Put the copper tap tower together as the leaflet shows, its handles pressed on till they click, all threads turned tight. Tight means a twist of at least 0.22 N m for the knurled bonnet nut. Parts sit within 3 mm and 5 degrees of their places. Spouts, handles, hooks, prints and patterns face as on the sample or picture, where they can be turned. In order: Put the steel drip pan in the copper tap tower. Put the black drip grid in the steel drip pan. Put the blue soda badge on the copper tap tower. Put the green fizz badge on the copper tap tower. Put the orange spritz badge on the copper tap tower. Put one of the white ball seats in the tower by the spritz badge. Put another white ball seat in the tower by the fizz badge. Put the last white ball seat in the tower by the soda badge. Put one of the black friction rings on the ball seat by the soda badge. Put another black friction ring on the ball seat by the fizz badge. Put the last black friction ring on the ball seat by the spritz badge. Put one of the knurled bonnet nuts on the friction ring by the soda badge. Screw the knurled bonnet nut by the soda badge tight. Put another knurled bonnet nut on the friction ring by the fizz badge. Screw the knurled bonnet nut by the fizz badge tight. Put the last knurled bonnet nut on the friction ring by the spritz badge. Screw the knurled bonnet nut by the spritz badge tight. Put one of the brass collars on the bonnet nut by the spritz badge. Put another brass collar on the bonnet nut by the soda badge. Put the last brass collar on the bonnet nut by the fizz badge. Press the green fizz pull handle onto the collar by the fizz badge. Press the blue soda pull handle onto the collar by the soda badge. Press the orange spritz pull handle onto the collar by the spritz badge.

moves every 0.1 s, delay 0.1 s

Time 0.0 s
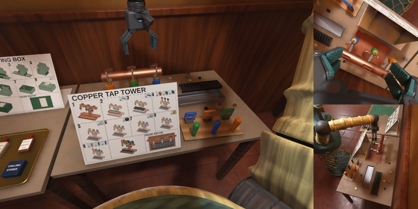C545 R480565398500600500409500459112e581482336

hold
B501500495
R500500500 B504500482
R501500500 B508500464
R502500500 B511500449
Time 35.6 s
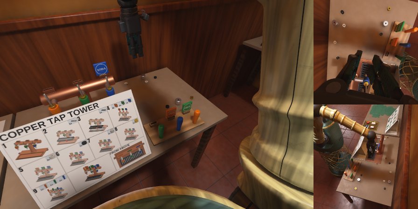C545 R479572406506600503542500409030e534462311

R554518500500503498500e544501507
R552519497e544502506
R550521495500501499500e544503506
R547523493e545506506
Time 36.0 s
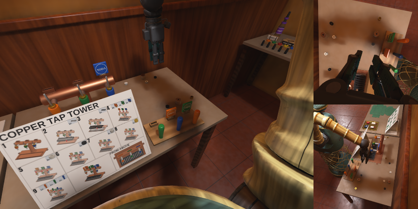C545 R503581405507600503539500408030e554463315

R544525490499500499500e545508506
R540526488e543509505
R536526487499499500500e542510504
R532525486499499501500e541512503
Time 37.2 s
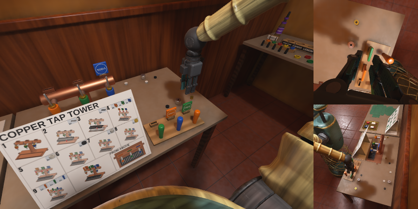C545 R537610389501600500544500410030e601478319

R504510491500499501500e514508500
R502507493500499501500e510506500
R501504496
R500502497
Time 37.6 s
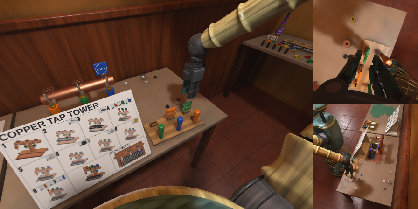C545 R539614386500600501546501411030e605480319

hold
hold
hold
R500509500500500501503
R500518500500500501503
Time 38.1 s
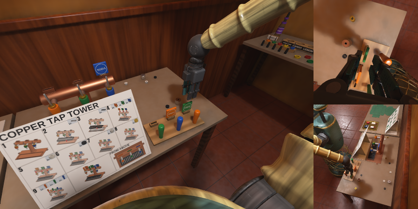C545 R539614386500600501546501411030e605481319

R501519501
R500515500
R499507499
hold
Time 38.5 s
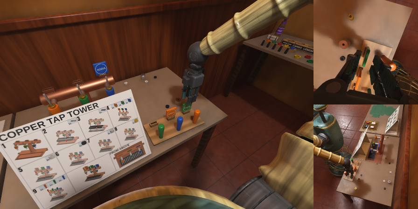C545 R539622385499600500546501411033e603482323

hold
R500507500
R500514500
R500518501
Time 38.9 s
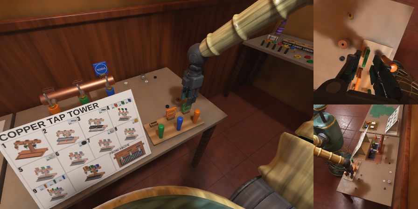C544 R539624386499600500546501411033e602483325

R500518500e495507513
R500516499e496507512
R500513500500500500500
R499507500
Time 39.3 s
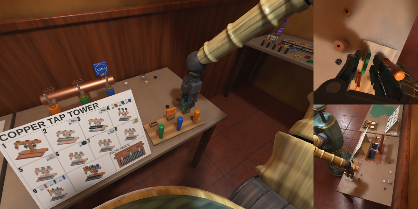C545 R539632386499600500546500411033e600486330

hold
hold
R500500499500500500467
hold
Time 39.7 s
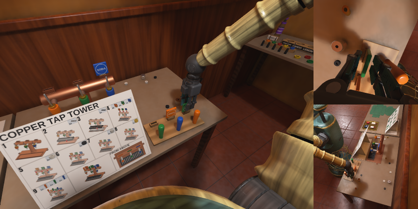C545 R539633386499600500546501411033e600486331

hold
R500499500
hold
hold
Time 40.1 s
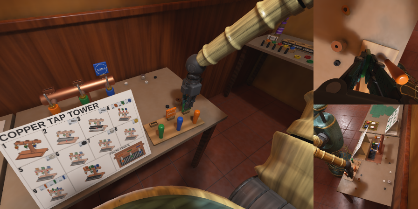C545 R539633386499600500546500411009e600486331

hold
R500492500
R499483500
R496474500
R490469500
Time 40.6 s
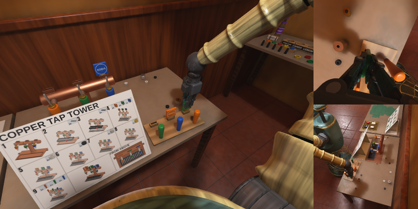C545 R539628386499600500546501411009e602484327

R476467502
R463468503e484490497
R455470503e477490502
R452473503501500500500e473490504
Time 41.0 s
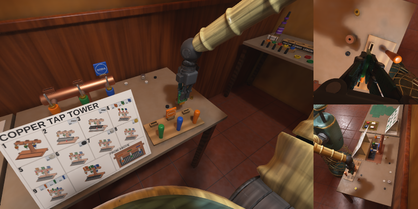C545 R527614386500600500546500411009e595479324

R451475503e470490505
R451476503
R451475504501500501500
R451476503
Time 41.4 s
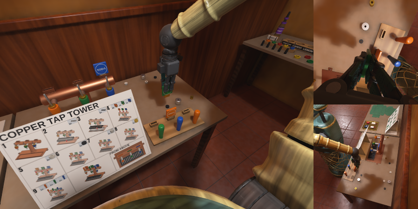C545 R505603388500600501546501411009e581474326

R450476503
R450477503
R450477502501500501500
R450476502
